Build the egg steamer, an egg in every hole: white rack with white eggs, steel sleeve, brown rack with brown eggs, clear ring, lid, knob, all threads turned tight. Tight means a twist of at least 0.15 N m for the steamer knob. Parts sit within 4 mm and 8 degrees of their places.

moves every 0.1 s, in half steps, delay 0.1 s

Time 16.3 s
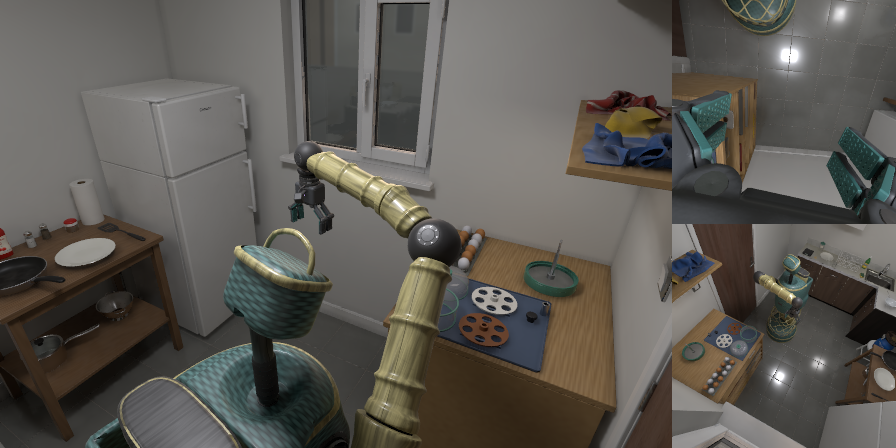C528 R480651534500600500424500565112e554614442

hold
R500496500
R500488500e500488500
R498476499e500476500
R498466499e500464500
R498458499e500460500
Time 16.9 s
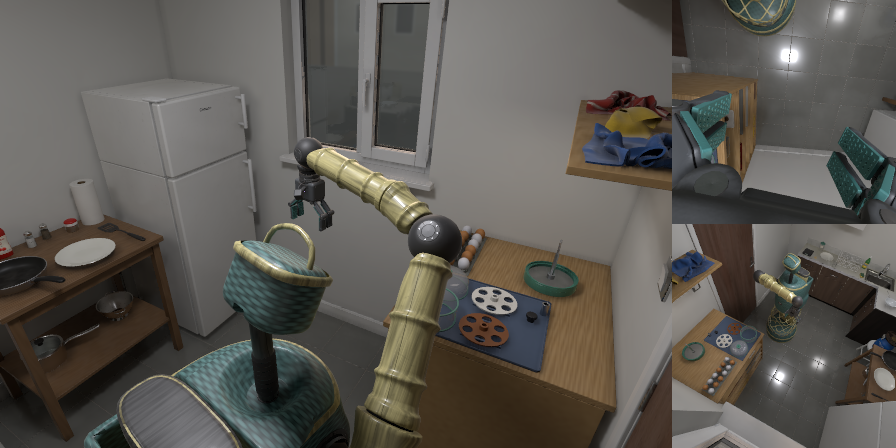C528 R480645534500600500424500565112e554610442

R500448500e498456499
R500450500e498456499
R500452500e498456499
R500458500e500458500
R500458500e500458500
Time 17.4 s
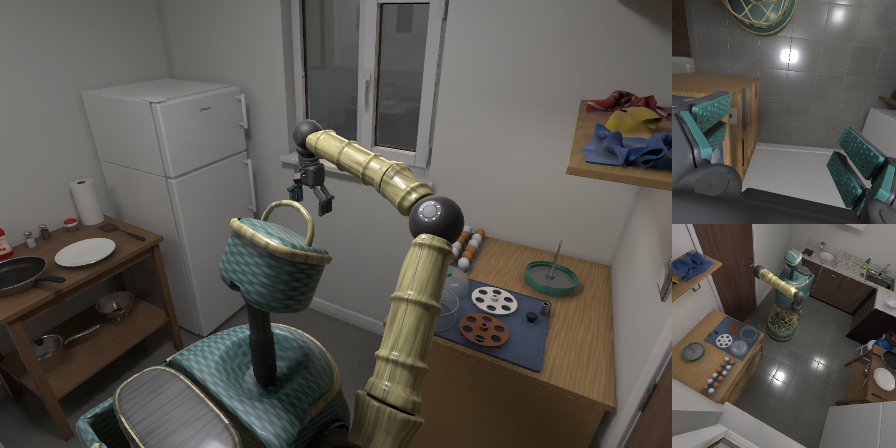C528 R480632534500600500424500565112e554598442

R500460500e500458500
R498460499e500458500
R498458499e500458500
R500456500e500458500
R500458500e500458500
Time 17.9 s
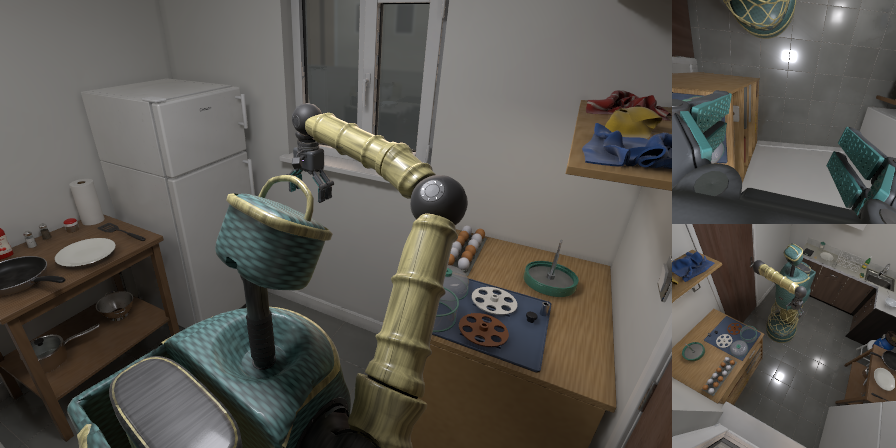C528 R480620534500600500424500565112e554586442

R500460500e500458500
R500460500e500460500
R500462500e502462501
R500460500e500460500
R500460500e500458500
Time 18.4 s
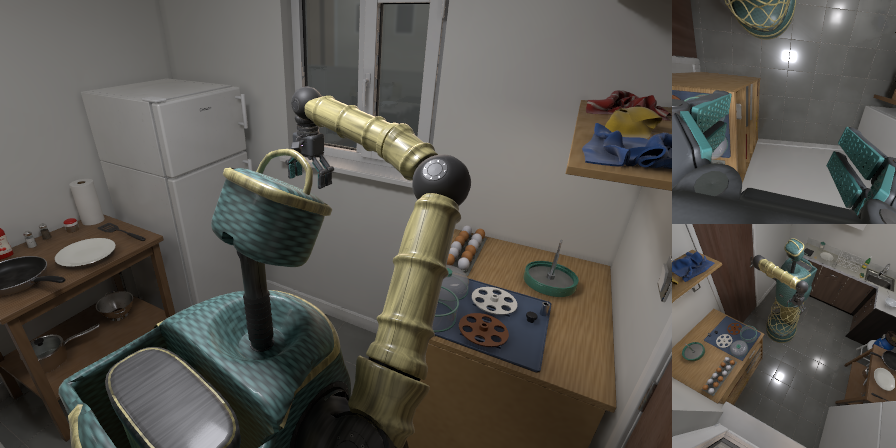C528 R480611534500600500424500565112e554575442

R498458499e500458500
R498464499e502460501
R500474500e504464501
R500486500e504478501
hold
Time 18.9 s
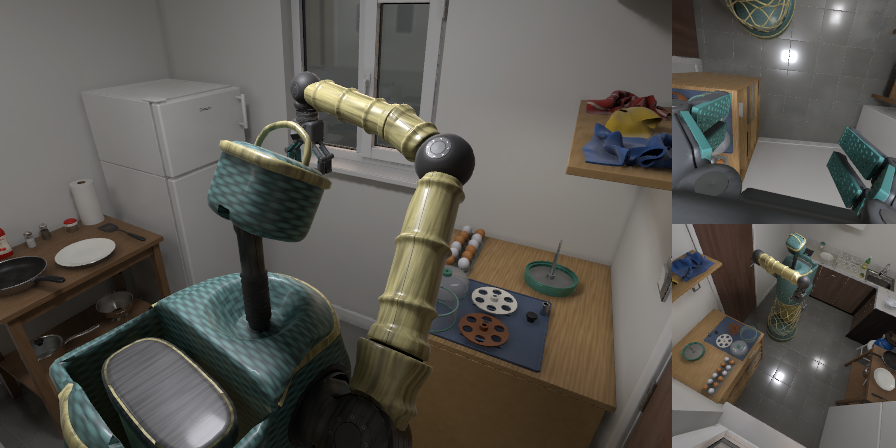C528 R480603534500600500424500565112e554566442

hold
hold
hold
hold
B500500502
B500500508
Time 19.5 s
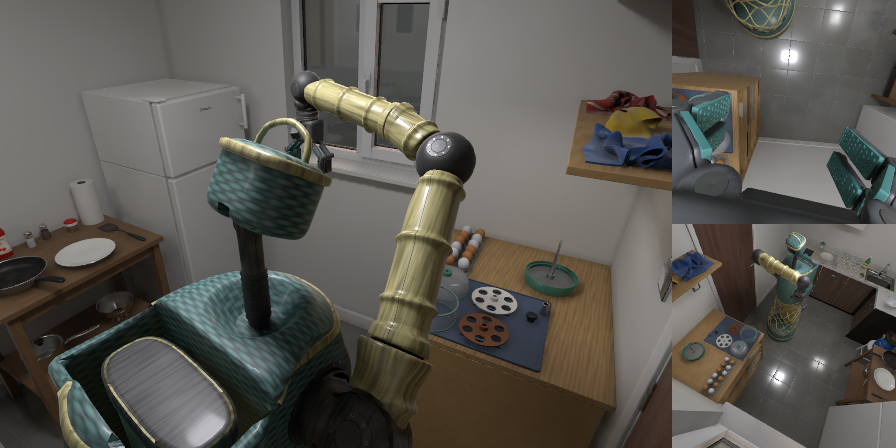C528 R479603534500600500424500565112e554566442

B500500516
B500500526
B500500536
R497500500 B500500544
B500500551
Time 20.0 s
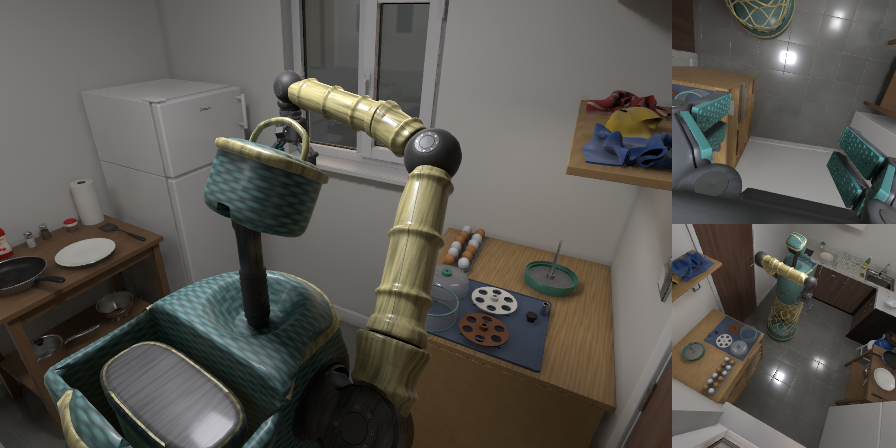C528 R463603536500600500418500557112e547566452

R496498499 B500500559
B500500566
B500500570
B500500574
B500500578
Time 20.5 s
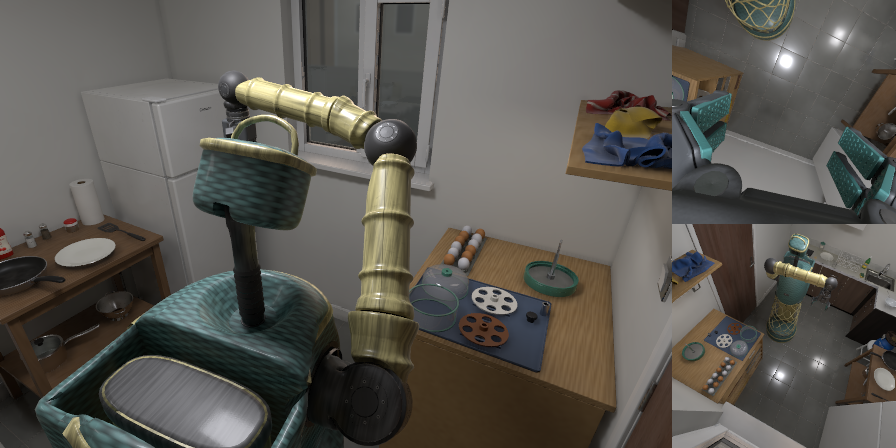C528 R423602532500600500406500535112e525566472

R498500499 B500500581
B500500582
B500500582
B500500581
B500500579
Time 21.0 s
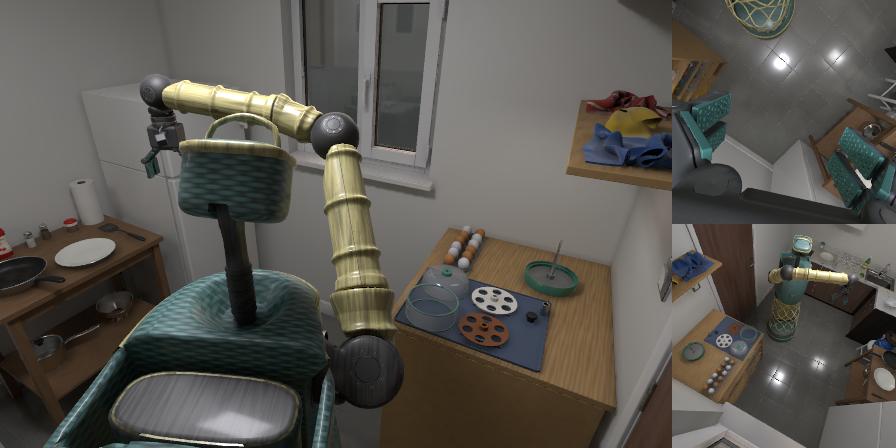C528 R378603514500600500400500505112e493566487

B500500576
B500500571
B500500565
B500500560
R502498501 B500500553
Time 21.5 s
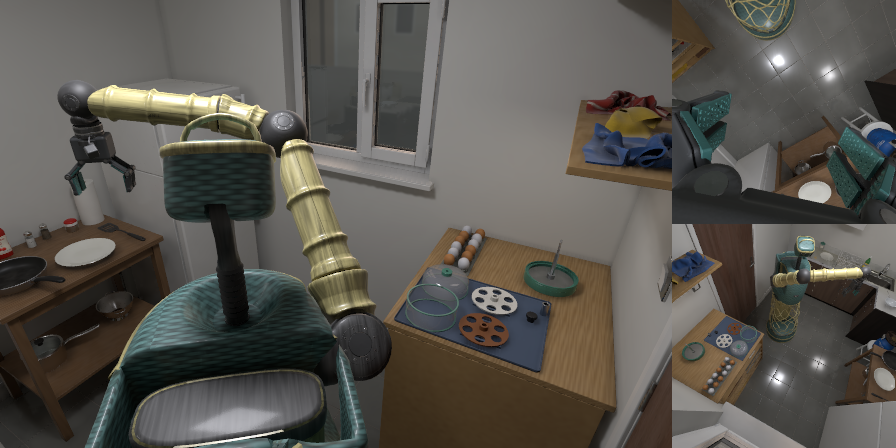C528 R345603488500600500402500479112e463566492

B500500545
R502500501 B500500536
B500500527
B500500518
R503498502 B500500509
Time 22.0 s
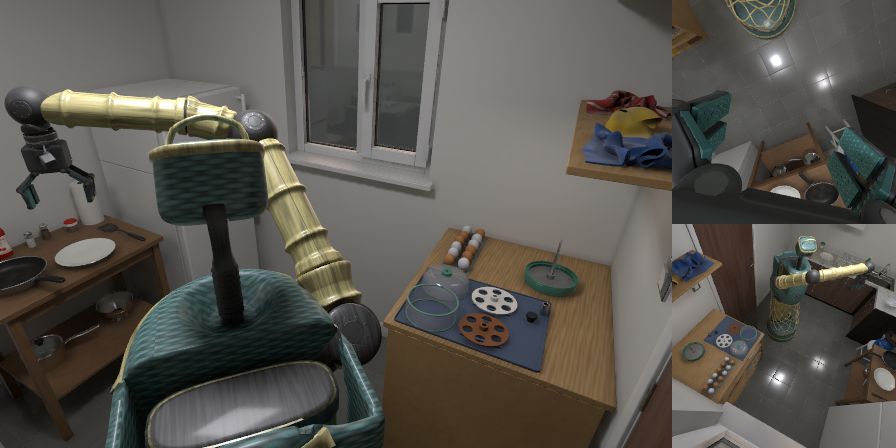C528 R332603473500600500406500466112e449566492

hold
hold
hold
hold
hold
hold
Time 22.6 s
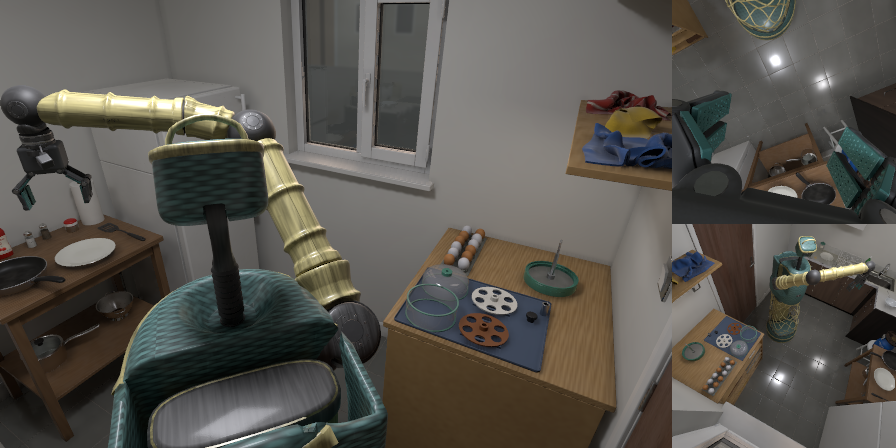C528 R332602473500600500406500466112e449566492

R503500502
R505500506497502500500
R510502510496502502500
R512504514494502501500
R517504517493504503500
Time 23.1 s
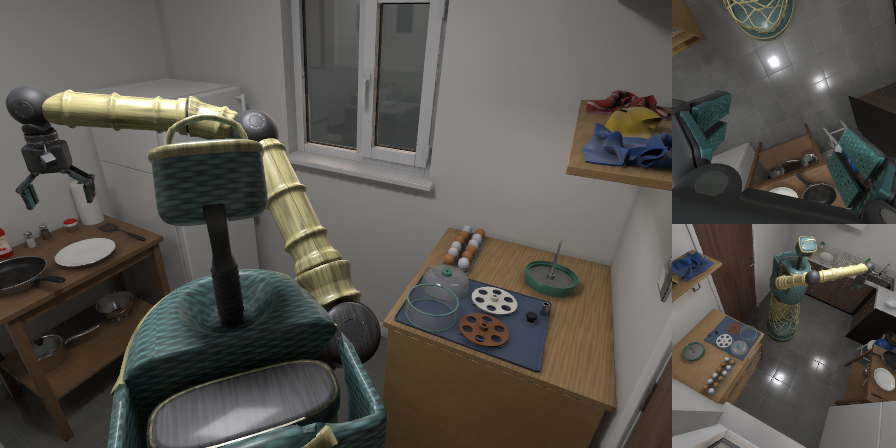C528 R334603475499600497405498468112e451567495

R521506519493504503500
R524506522491504503500e528520537
R528506527489506502500e532526542
R531512529488506504500e536526542
R534514531488506504500e542528544
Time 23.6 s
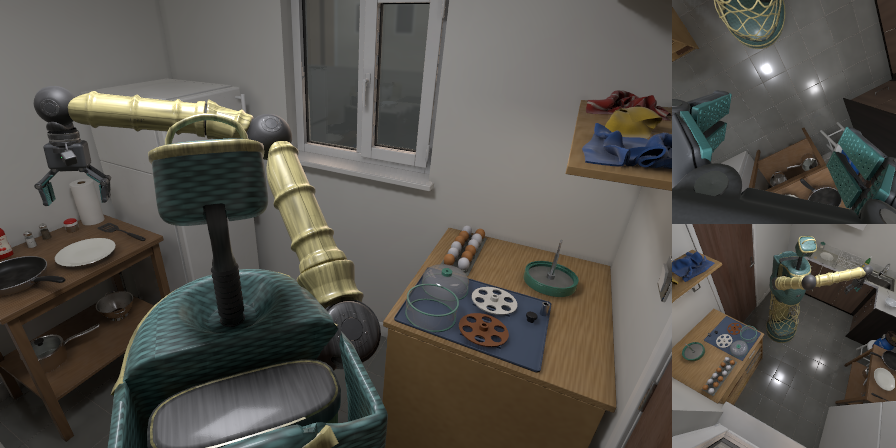C528 R341605481496599489404493472112e460572504

R539514532486508502500e546530546
R542514534485508504500e552534548
R545518536483508503500e556540549
R550520537483510503500e561544550
R553524537483512503500e565546550
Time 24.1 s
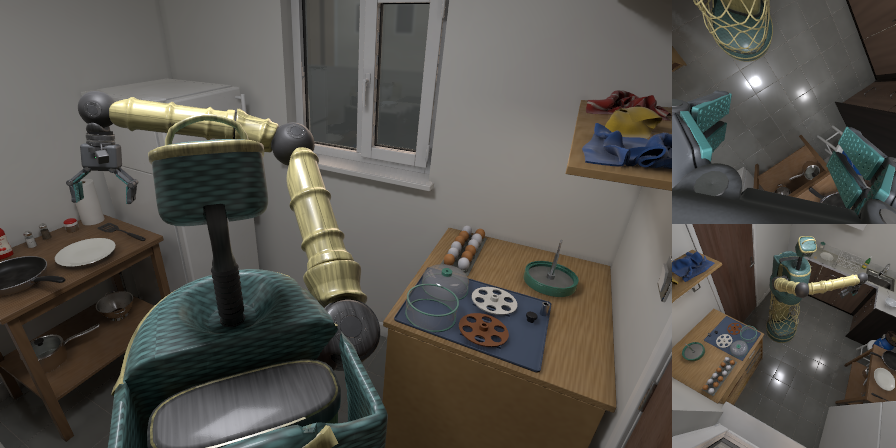C528 R354610492490596474403485483112e474582517

R557526537482512505500e568550550
R559528538481512503500e570554546
R561530538481512503500e572558543
R562532533482512502500e575560540
R566534531482512502500e577562537
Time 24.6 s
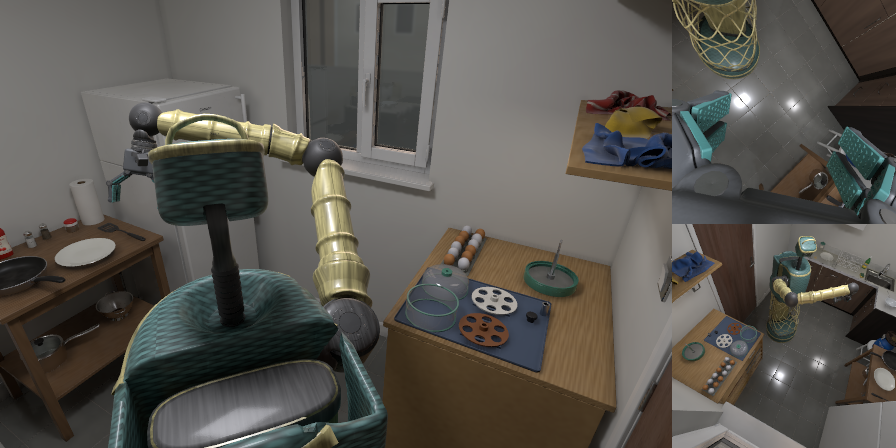C528 R369618501483591461402480496112e495597529

R567536530482512502500e580564532
R568538528480514501500e584566527
R569540526480514501500e584568522
R570540522480514501500e585568518
R571540518480514501500e587566512
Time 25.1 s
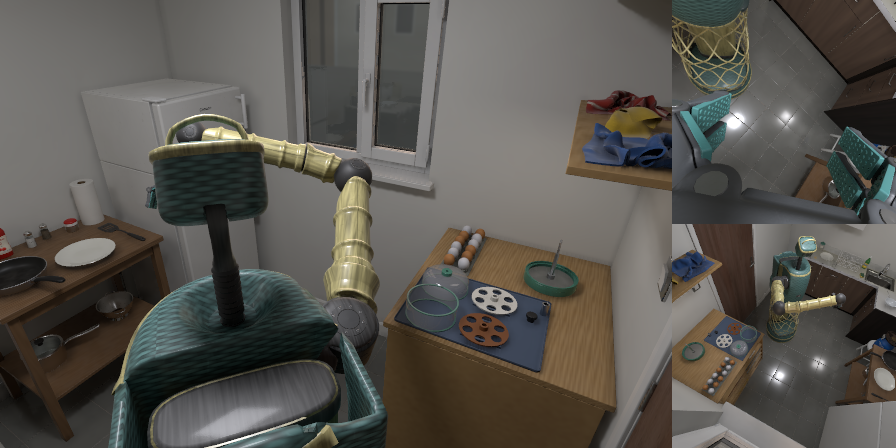C528 R388628508475582449403479513112e518614536

R570540515481514499500e583566507
R570542512483514500500e582564501
R569542509484514499500e584558495
R567540505482514497500e579558492
R564538503484514499500e577558488
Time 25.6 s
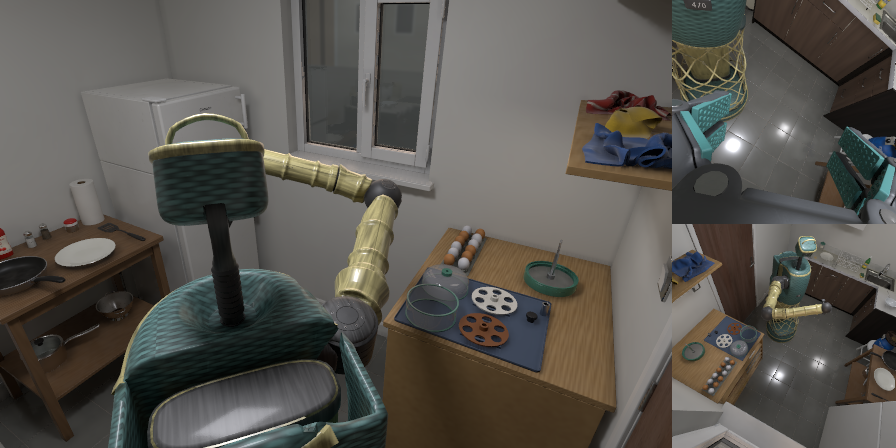C528 R408641511466572439407483531112e541631535

R562538499485514497500e575552484
R561536496485512497500e573544480
R555534494485512497500e566540478
R552532492488512496500e562542477
R550530491488510496500
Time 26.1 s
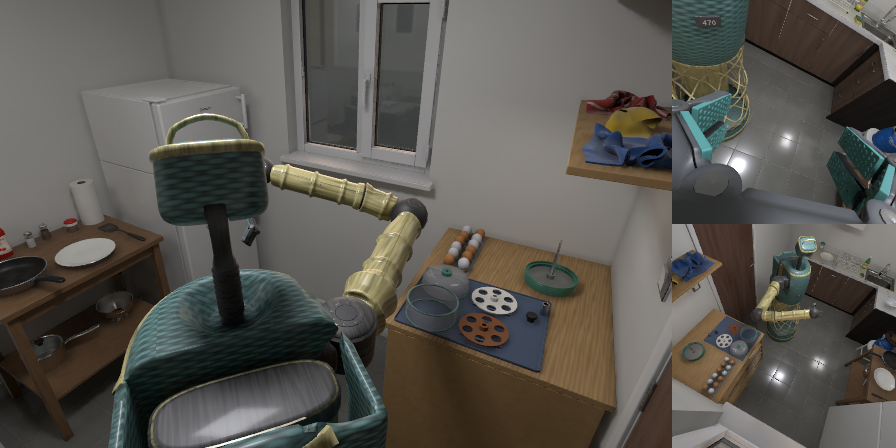C528 R423649510461565435410489543112e560644530

R546528490488510496500
R541524490490510498500e553526473
R538522487491508496500e546528476
R534520490491506496500e539526479
R530516489492506497500
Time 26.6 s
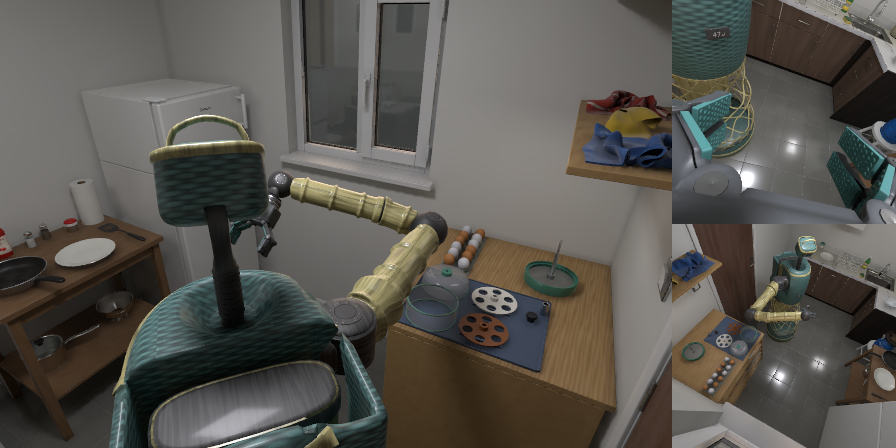C528 R434656507457560433414496551112e573651523

R524516490494506498500
R521512490494504498500
R517510493495504497500
R512508494
R508504496498502499500e510510492
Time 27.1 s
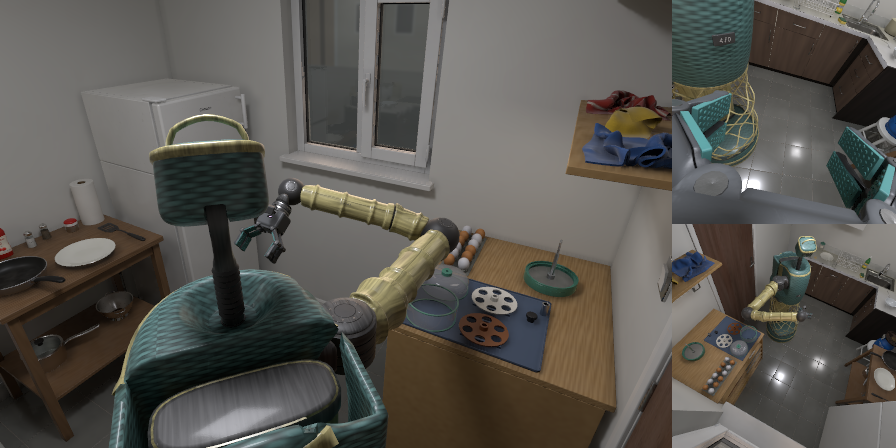C528 R440659505455558432417500555112e580652518

R504502498
hold
hold
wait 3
R497500498
hold
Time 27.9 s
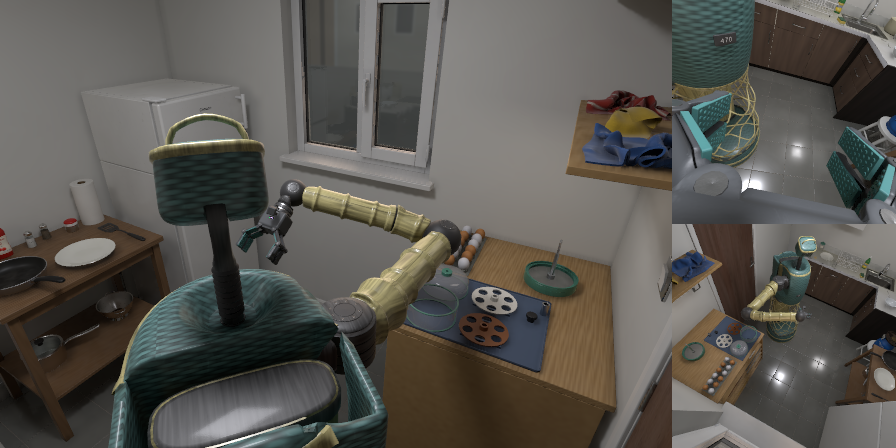C528 R440660504454557432417500556112e581654518

hold
hold
B501500501
B505500504
B514500510
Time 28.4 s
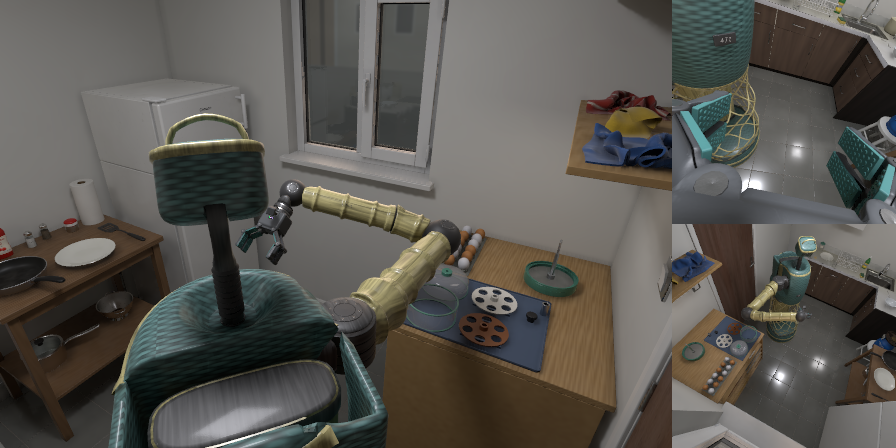C528 R440659504454557432417500556112e580654519

B523500516
B532501522
R496500502 B541501529
B548501533
B554502537
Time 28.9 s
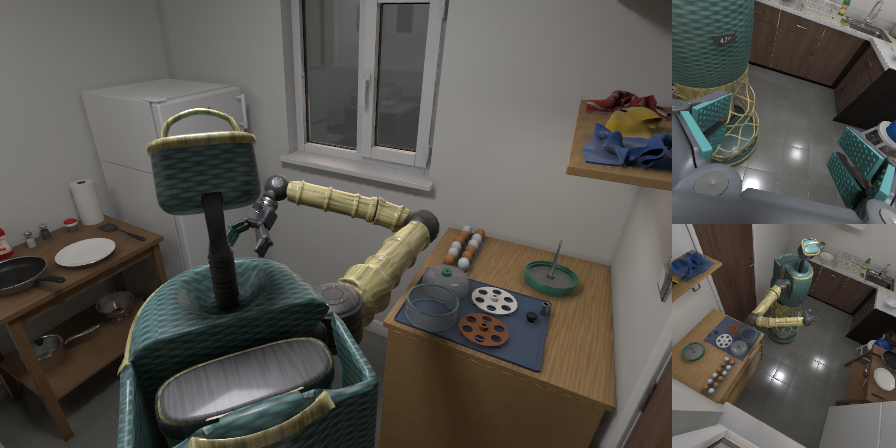C528 R423659518460557429413500549112e559654547

B560502542
B565503544
B568503546
B569503546
B570503547
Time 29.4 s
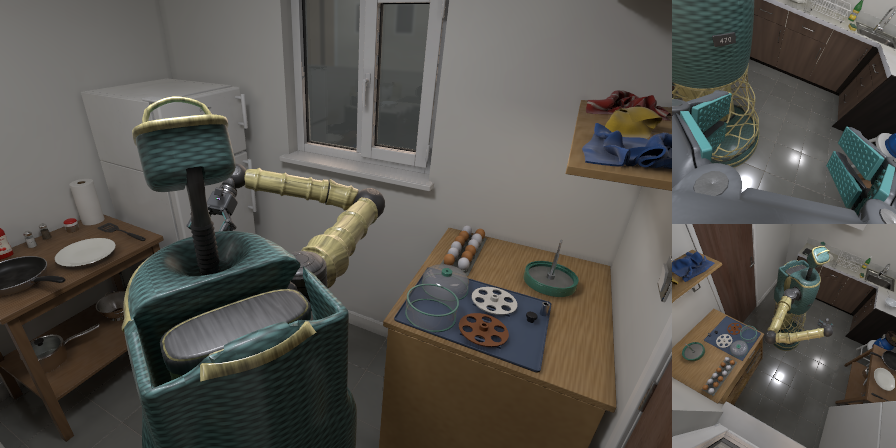C528 R387660541472557423406500534112e515654593

B569503547
R497500498 B567503545
B563503543
B557502539
B552502535
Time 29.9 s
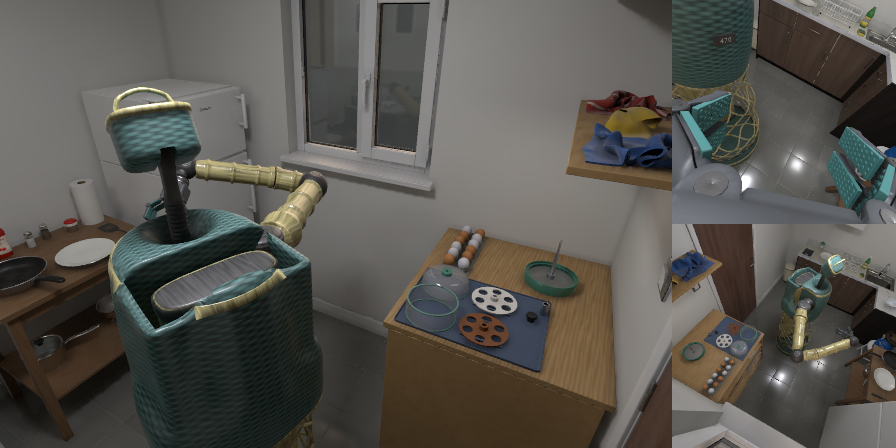C528 R344660559486557419401500517112e463654631

B545502531
B537501525
B529501518
B520501513
R504498498 B510501507
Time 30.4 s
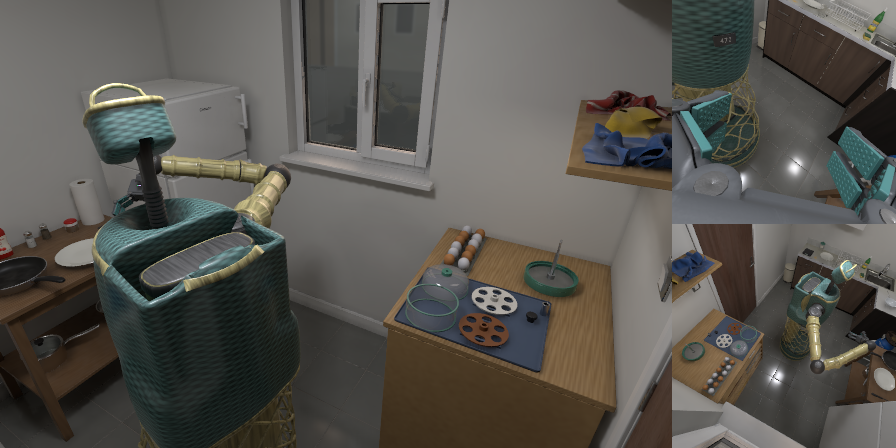C528 R318660566494557418400500507112e433654648

B503501501
B503501497
B506501492
B510500486
B514500480
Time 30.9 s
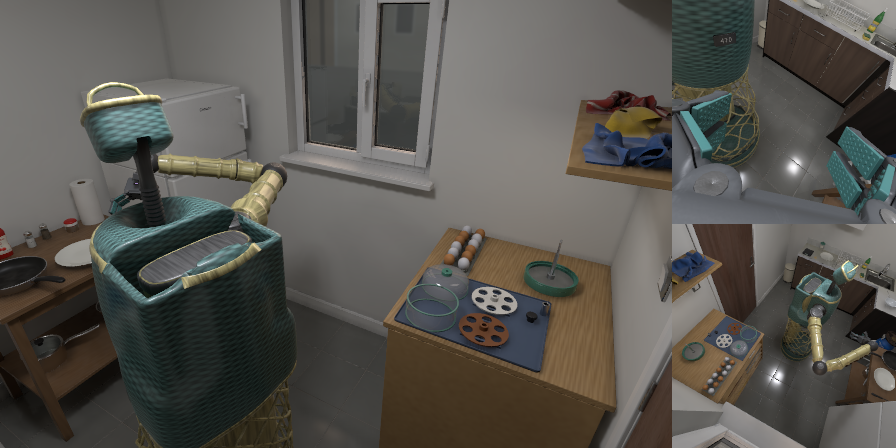C528 R318660570493557418400500509112e435654649

B517500475
R501500498 B520500470
R500500500 B523500465
B527499460
B531499455
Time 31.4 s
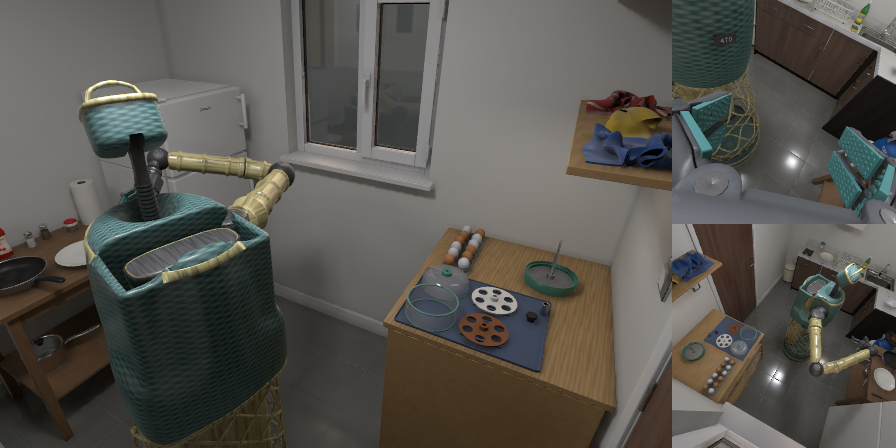C528 R321659584485557419402500518112e446654652

B534499451
B536498447
B539498443
B542498440
R500500500 B545497436
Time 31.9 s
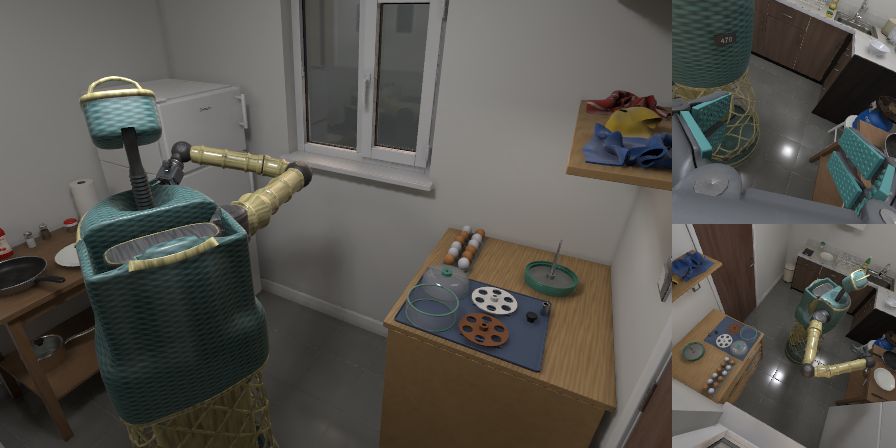C528 R331659609471557424407500536112e467654654

B547497433
B549496432
B551496428
B554496427
B556496425
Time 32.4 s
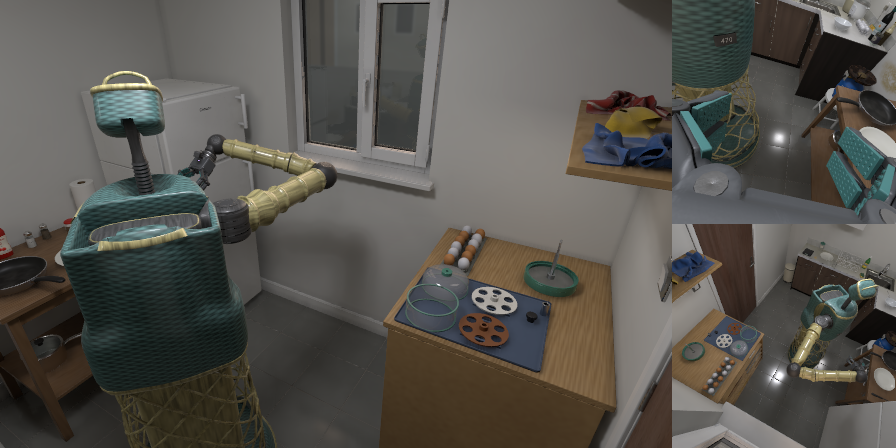C528 R354659644450557435421500561112e495654649

B557495422
R503500500 B559495420
B560495421
B561495419
B562494417
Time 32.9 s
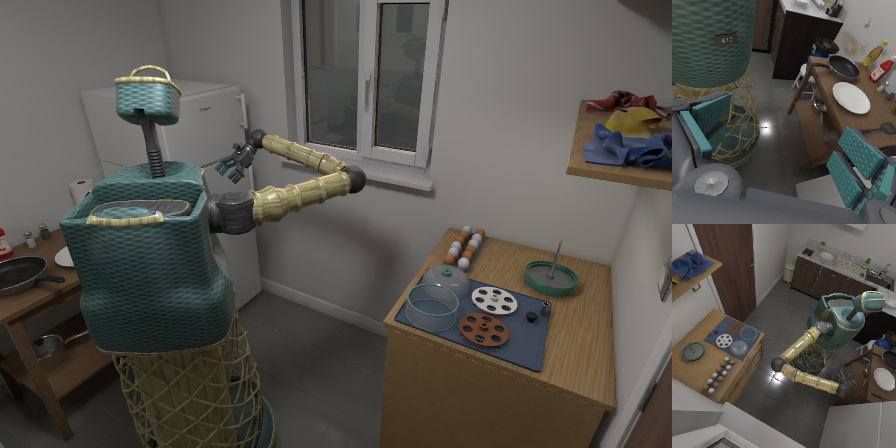C528 R385659670434557451440500580112e525654634

B563494416
B563494417
B564494416
B564494416
B563494416
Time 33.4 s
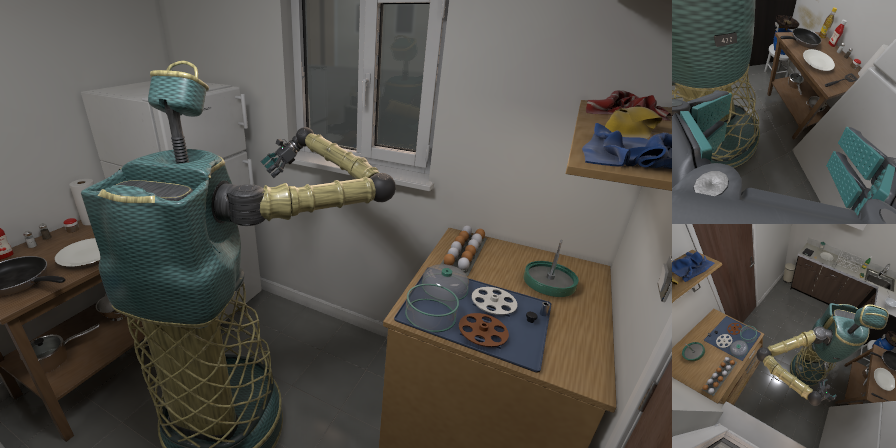C528 R430659690422557475469500595112e551654610

B563494415
B564494416
B563494417
B562494418
B561495420
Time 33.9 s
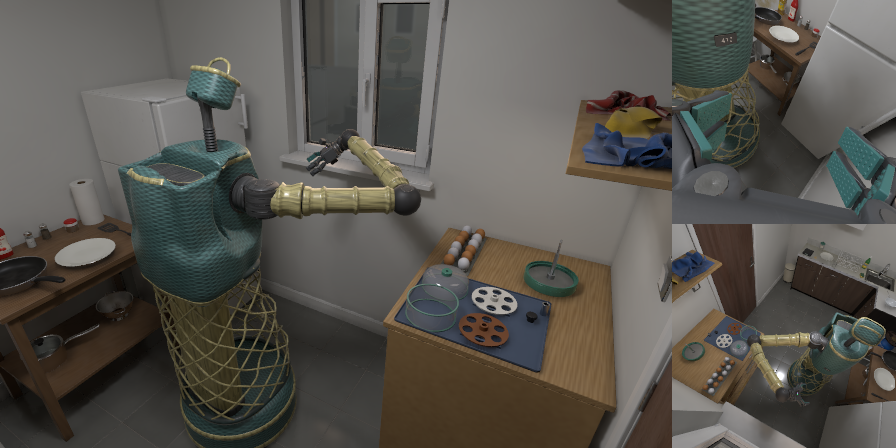C528 R484660693418557504505500600112e567654579

B560495422
B558495423
B557495425
B555496429
B554496432
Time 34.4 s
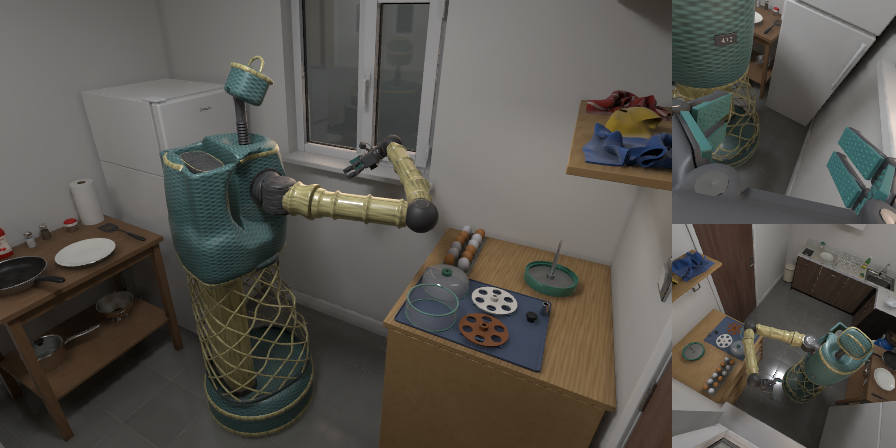C528 R523659681422557526532500595112e572654546

R498500503 B552496433
B550496436
B547497441
B545497444
B542497446
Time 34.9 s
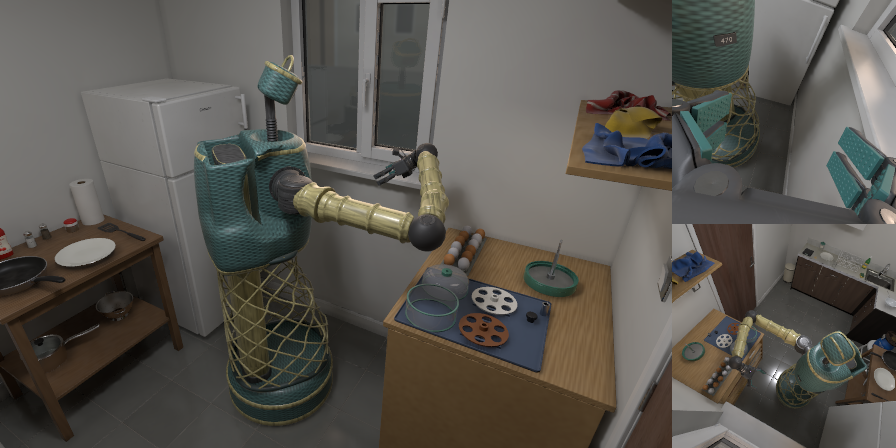C528 R559660660433557547558500582112e569654519

B540498451
B537498456
B534498458
B531499463
B528499468
